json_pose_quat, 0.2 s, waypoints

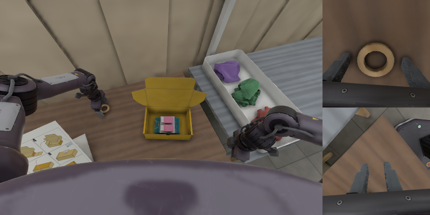R 254 -309 919, -1 0 -100, -94 34 1, 26. L 545 366 795, 0 0 -100, 100 -3 0, 90. Base. Head 0 60. Camera 123 0 1536, 50 0 -87, 0 -100 0
{"right": {"position": [0.254, -0.309, 0.919], "rotation": [0.003, 0.575, -0.818, -0.002], "gripper": 0.026}, "left": {"position": [0.545, 0.366, 0.795], "rotation": [0.002, -0.716, -0.698, 0.000], "gripper": 0.090}, "base": [0.000, 0.000, 0.000], "head": [0.001, 1.045]}

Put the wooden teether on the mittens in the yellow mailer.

{"right": {"gripper": 0.027}, "left": {"position": [0.544, 0.366, 0.792], "rotation": [0.001, -0.716, -0.698, -0.001]}}
